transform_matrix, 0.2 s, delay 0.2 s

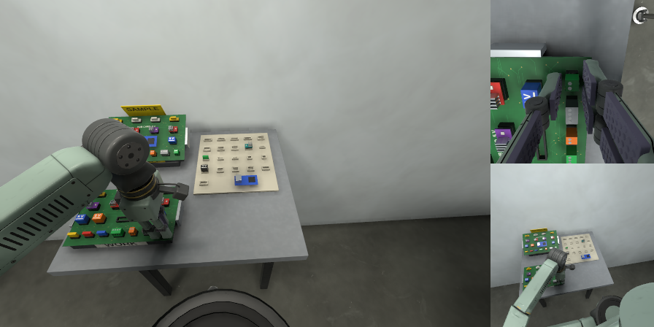R 525 99 60, 0 0 -100, -98 20 0, 20. Base. Camera 234 -21 528, 67 -18 -72, -26 -96 0
matrix: -0.200 -0.980 -0.004 0.525 -0.980 0.200 0.002 0.099 -0.001 0.004 -1.000 0.060; gripper: 0.020
base: 0.000 0.000 0.000

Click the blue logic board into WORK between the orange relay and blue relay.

matrix: -0.200 -0.980 -0.003 0.537 -0.980 0.200 0.003 0.078 -0.002 0.003 -1.000 0.084; gripper: 0.030
